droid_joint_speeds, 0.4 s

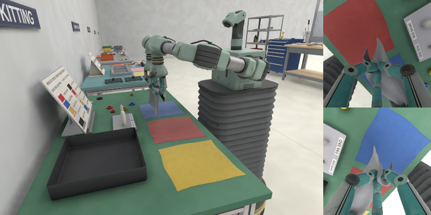R joints 109 21 -94 87 -111 115 28, 518 -81 180, 0 0 -100, -100 0 0, 0, tips 0 -6 147, 5 6 148, -9 6 145. L joints 107 23 -91 88 -115 118 25, 519 92 180, 0 0 -100, 100 0 0, 3, tips 0 11 144, 6 -3 143, -10 -6 142. Torso joints 314. Base. Camera 734 1047 481, -21 -91 -37, -97 24 -5

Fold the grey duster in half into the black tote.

[0.00, 0.00, 0.00, 0.00, 0.00, 0.00, 0.00, 0.93, 0.000, 0.000, 0.000, 0.000, 0.000, 0.000, 0.000, 0.000, 0.000, 0.00, 0.00, 0.00, 0.00, 0.00, 0.00, 0.00, 1.00, 0.000, 0.000, 0.000, 0.000, 0.000, 0.000, 0.000, 0.000, 0.000, 0.000, -0.052, -0.313, 0.000]
